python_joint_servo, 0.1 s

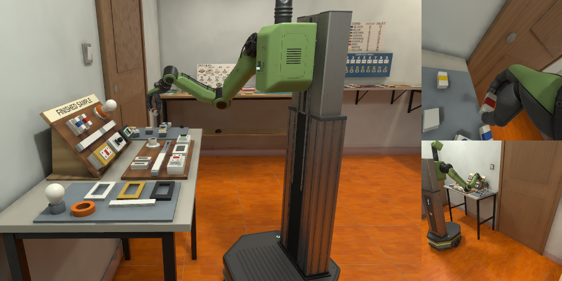R joints 19 38 106 -98 49, 518 -454 915, 3 -15 -99, 58 -80 15, 40, tips 15 19 124, 23 74 125, 6 74 125, -10 42 56. Torso joints 669. Base. Camera 573 1106 1200, -21 -94 -28, -98 22 -1
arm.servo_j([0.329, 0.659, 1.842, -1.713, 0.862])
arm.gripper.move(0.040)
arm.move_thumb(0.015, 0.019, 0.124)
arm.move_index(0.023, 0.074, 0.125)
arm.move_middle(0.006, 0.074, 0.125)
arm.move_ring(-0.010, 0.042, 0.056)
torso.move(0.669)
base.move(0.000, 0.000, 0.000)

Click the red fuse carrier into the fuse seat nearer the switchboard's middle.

arm.servo_j([0.333, 0.655, 1.839, -1.718, 0.857])
arm.gripper.move(0.025)
arm.move_thumb(0.017, 0.047, 0.117)
arm.move_index(0.023, 0.058, 0.122)
arm.move_middle(0.005, 0.061, 0.121)
arm.move_ring(-0.010, 0.042, 0.057)
